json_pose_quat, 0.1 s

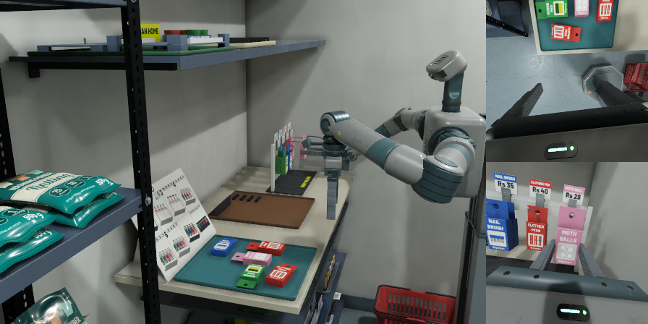R 664 -741 143, 100 -9 1, -9 -100 0, 57. L 444 458 268, 0 0 -100, 0 -100 0, 128. Base. Camera 381 1852 788, 23 -94 -26, -97 -23 -2
{"right": {"position": [0.664, -0.741, 0.143], "rotation": [0.030, 0.703, -0.030, 0.709], "gripper": 0.057}, "left": {"position": [0.444, 0.458, 0.268], "rotation": [0.000, -1.000, -0.001, 0.001], "gripper": 0.128}, "base": [0.000, 0.000, 0.000]}

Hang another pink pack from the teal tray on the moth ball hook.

{"right": {"position": [0.689, -0.743, 0.140], "rotation": [0.031, 0.703, -0.031, 0.710], "gripper": 0.055}}
